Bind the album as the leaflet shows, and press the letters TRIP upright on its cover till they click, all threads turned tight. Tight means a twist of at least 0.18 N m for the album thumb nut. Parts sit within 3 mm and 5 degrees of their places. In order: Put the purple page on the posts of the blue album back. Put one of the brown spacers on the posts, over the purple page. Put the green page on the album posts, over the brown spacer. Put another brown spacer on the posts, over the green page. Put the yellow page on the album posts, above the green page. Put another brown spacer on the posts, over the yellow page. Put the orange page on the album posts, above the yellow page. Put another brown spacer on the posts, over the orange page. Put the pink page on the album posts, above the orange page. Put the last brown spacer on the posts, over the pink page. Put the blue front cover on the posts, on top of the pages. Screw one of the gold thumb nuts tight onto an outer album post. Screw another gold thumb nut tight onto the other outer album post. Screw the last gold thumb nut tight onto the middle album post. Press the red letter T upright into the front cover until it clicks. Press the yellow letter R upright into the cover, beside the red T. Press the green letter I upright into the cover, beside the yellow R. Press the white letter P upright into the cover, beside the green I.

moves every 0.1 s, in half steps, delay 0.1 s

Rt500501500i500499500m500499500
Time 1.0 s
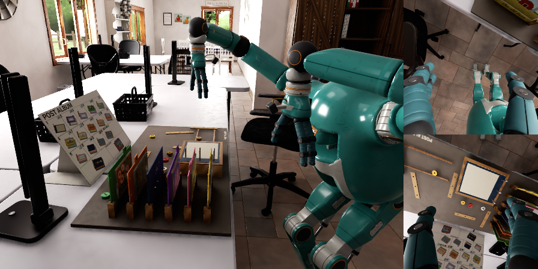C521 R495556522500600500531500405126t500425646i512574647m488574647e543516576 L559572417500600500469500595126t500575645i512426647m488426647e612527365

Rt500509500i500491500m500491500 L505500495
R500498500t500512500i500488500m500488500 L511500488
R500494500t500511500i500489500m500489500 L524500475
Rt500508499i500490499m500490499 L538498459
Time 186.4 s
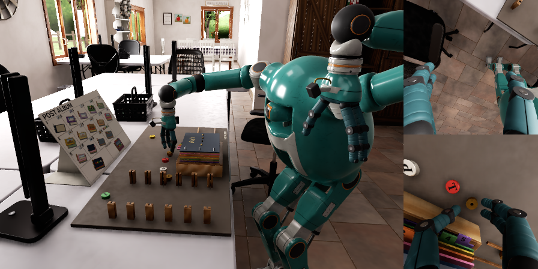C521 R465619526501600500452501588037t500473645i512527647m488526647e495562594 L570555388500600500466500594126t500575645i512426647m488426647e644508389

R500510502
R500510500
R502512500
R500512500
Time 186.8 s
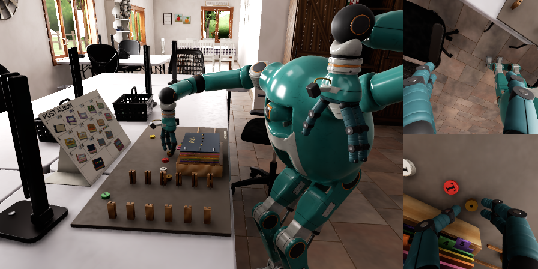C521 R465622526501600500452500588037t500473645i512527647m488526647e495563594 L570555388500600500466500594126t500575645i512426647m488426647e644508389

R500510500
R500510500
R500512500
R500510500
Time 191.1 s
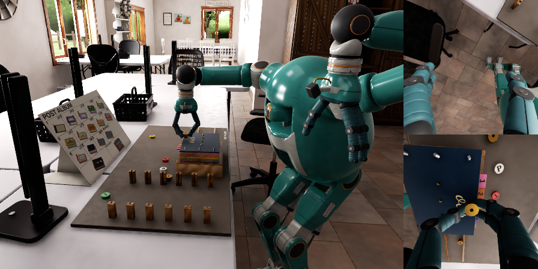C521 R486597508499600501401499484015t500483645i512516646m488515646e489550581 L570556388501600500466500594126t500575645i512426647m488426647e644509389

R536494469498438500500
R536498469498438500500
R536496469500438500500
R535496471500440500500
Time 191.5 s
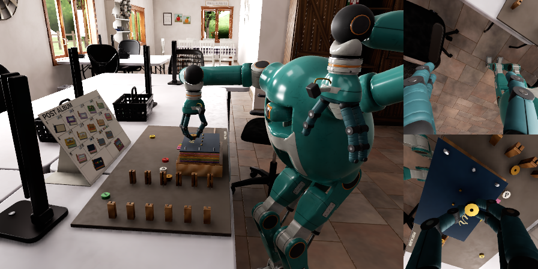C521 R494596502500600500419500442015t500483645i512516646m488515646e488551573 L570555388501600500466500594126t500575645i512426647m488426647e644509389

R536496469500438500500e495484466
R536496469500438500500e495472466
R538494470500438500500e496480464
R537496471500440500500
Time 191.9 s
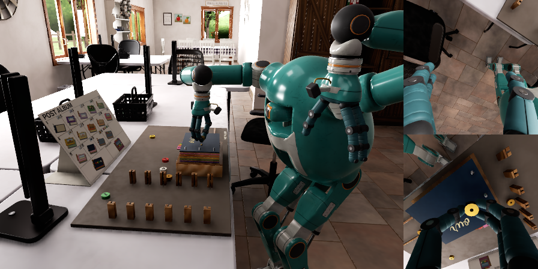C521 R502595495499600500453500412015t500483645i512516646m488515646e487547566 L570556388501600500466500594126t500575645i512426647m488426647e644509389

R535496471500440500500
R533498471500442500500
R528502476500450500500
R522506482500462500500
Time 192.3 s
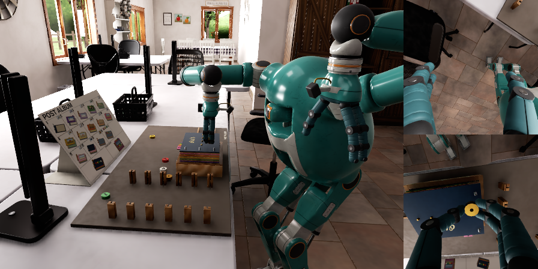C521 R509595489499600501496500400015t500483645i512516646m488515646e487548557 L570555388500600500466500594126t500575645i512426647m488426647e644509389

R513508489500476500500
R506508493
R503506497500496500500
hold
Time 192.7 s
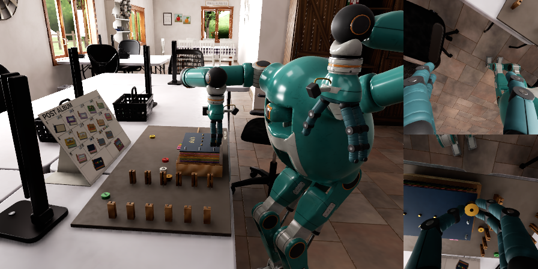C521 R512596486499600501511501401015t500483645i512516646m488515646e487549555 L570555388500600500466500594126t500575645i512426647m488426647e644509389

hold
R500500502
hold
hold
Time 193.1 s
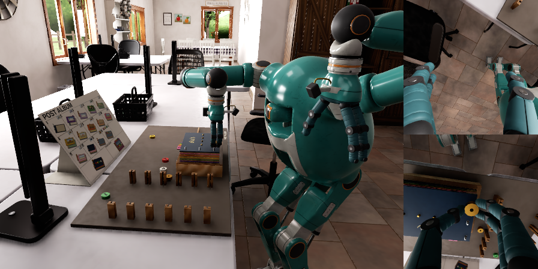C521 R512596487499600501511501401015t500483645i512516646m488515646e487549555 L570555388500600500466500594126t500575645i512426647m488426647e644509389

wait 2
R498500502498500500500
R497502503496500499500
R497506503
R498508502
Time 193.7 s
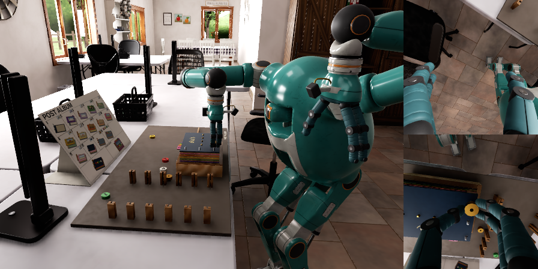C521 R511597487499600499511499401015t500483645i512516646m488515646e487550557 L570555388500600500466500594126t500575645i512426647m488426647e644509389

R500508502i500483493
R500510500
R500510500
R500510500
